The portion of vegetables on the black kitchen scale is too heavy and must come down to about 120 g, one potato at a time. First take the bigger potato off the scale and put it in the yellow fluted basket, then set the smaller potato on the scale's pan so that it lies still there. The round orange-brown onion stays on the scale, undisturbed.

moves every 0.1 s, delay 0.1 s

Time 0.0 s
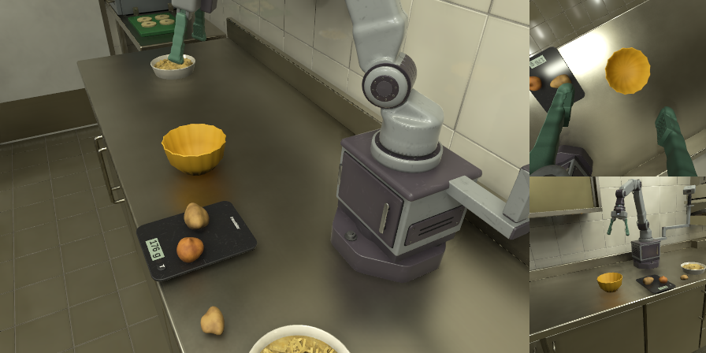C536 R461575468480597514527492596100

hold
R500502499499499501500
R501504499499497502500
R501509497497494504500
R501514494495491506500
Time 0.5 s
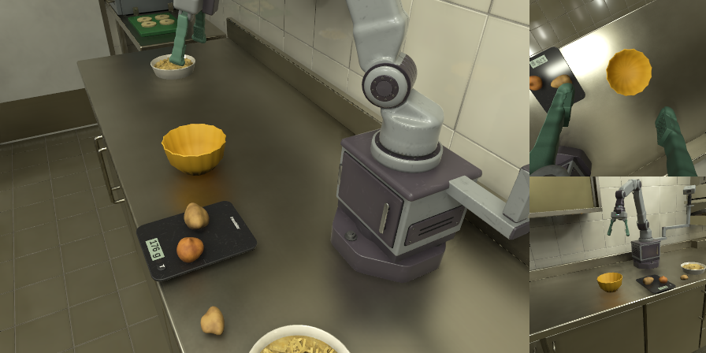C536 R461577467478597512524494597100

R502518492494489508500
R502521490494488509500
R501523488494487509500
R501524486495487509500
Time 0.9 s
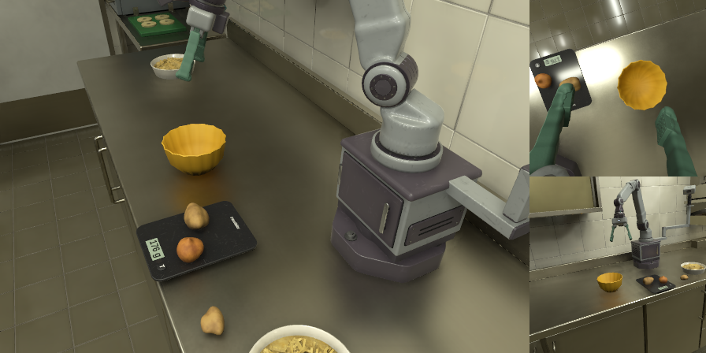C536 R462585463466594498507504600100

R501525485495487509500
R501524484496487508500
R500524484497488508500
R500524484497488508500
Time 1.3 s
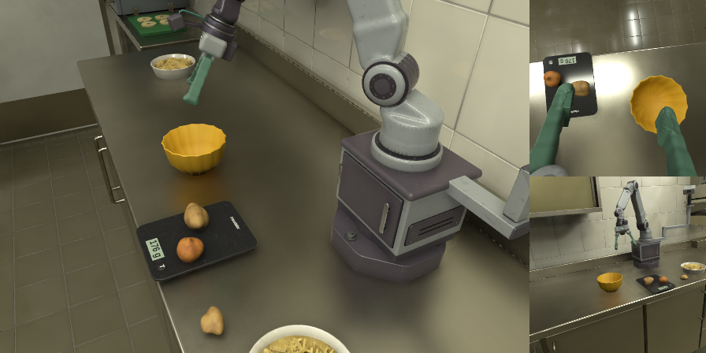C536 R463596456456588484487511599100

R501524483497488507500
R501523482497488507500
R501524482497489508500
R501526482498489509500
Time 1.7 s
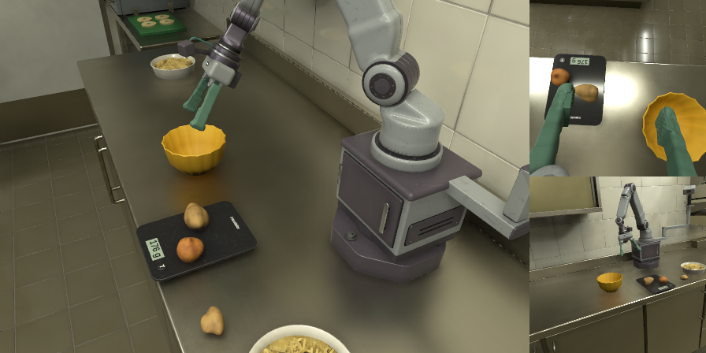C536 R463607449451582472469514594100

R502528480498489509500
R503529479499490509500
R504530478500491510500
R504532477501491511500
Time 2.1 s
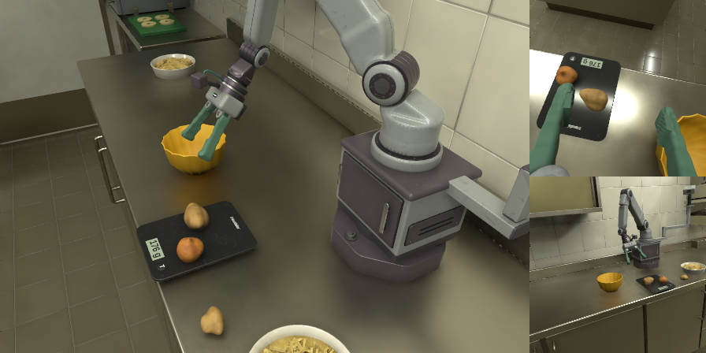C536 R465620440446575461454512588100

R504532479502492511500
R504528482502493510500
R504521486502495507500
R502515491501497505500
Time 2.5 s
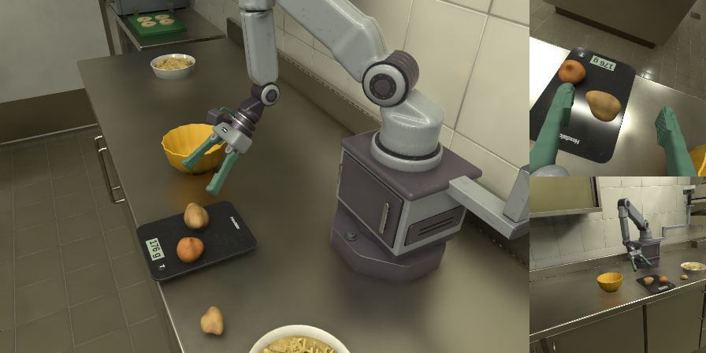C536 R467633430440566456443503582100

R501508495
R500503498
hold
R500500500501500500500
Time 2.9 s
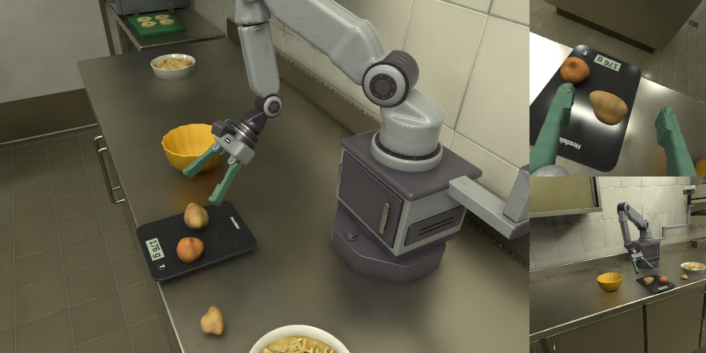C536 R467636428438564455441500581100

hold
hold
R500501500500500500492
R499505498499499500500
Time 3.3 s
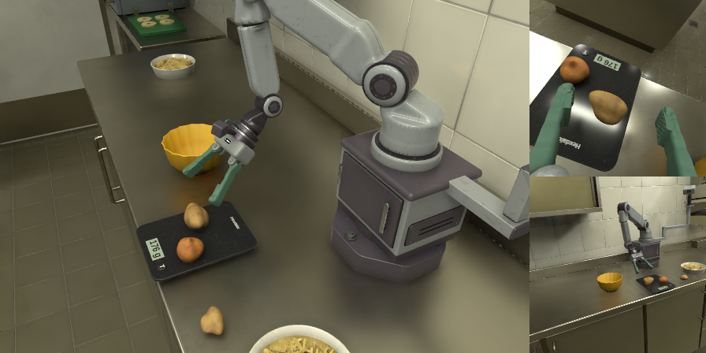C536 R467636428438565456441500581100

R497511495
R494520491
R492526489
R492526490
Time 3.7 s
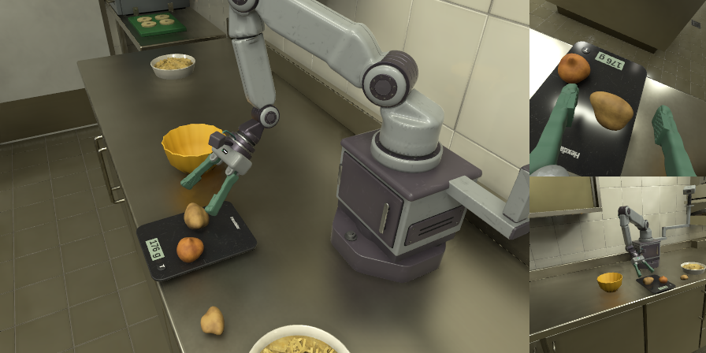C536 R465642426439564454441500580092

R493522492
R495515495
R497510498
R498505499
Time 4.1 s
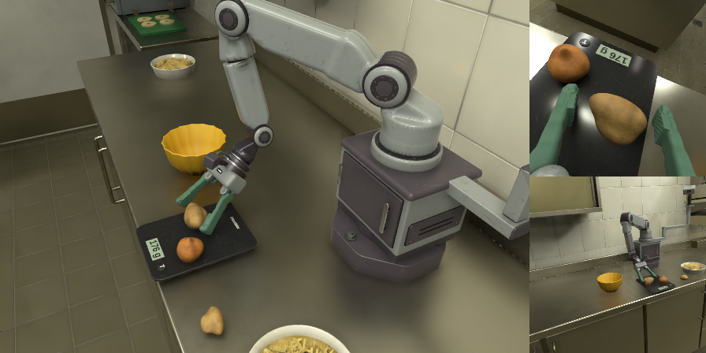C536 R463651423439564454441500580092

hold
hold
hold
R501500500500499500460
R500500500500499500460
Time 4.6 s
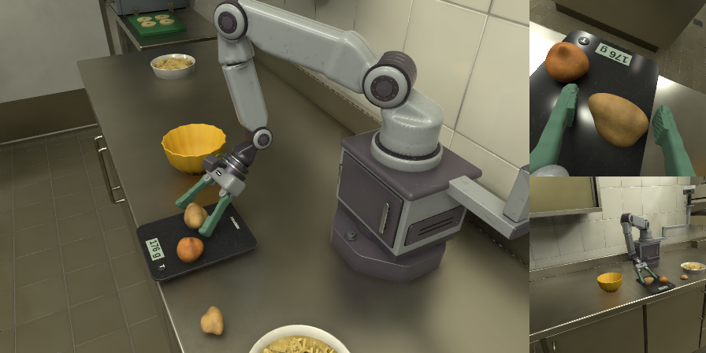C536 R462652422439564455441500580092

R500500500500500500460
R500500500500500500460
R500500500500500500490
R500500500500500500490
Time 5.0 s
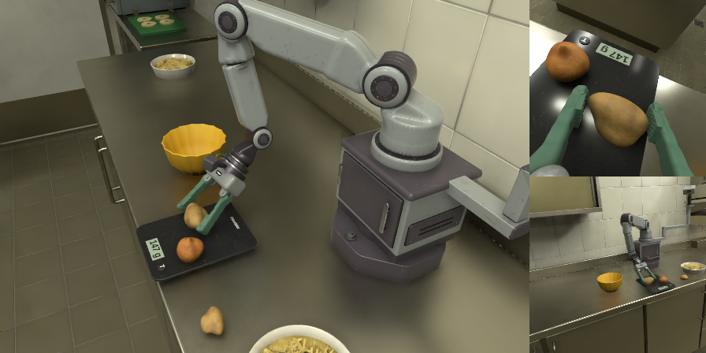C536 R463652422439564454440500580072

R500500500500500500490
hold
hold
hold
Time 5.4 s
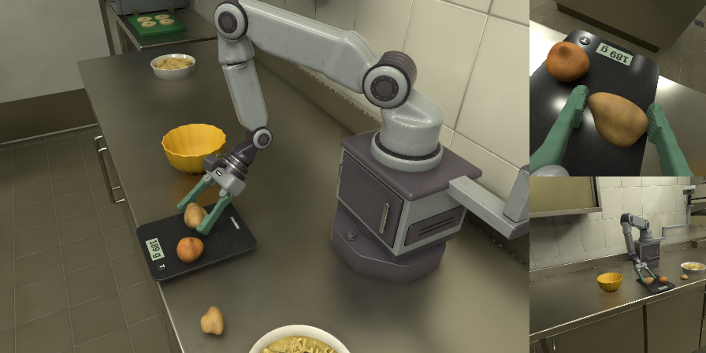C536 R463652422439564454440500580072

hold
R500493501
R500484502500501500500
R498475508500504500500
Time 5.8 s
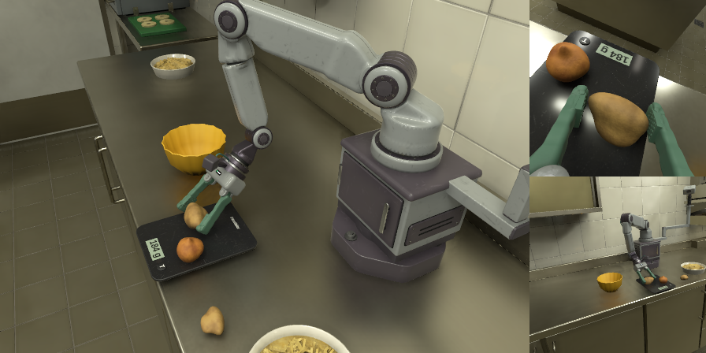C536 R463650422439564454440500580072

R495468515500507500500
R493468526500511500500
R491473535500514501500
R490479539499516501500
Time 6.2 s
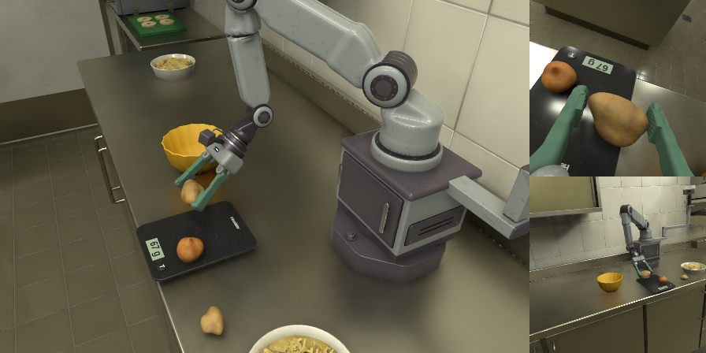C536 R461638429435565461449500586072

R489483540500517501500
R489486540500517501500
R490489540500517500500
R490491539500517500500
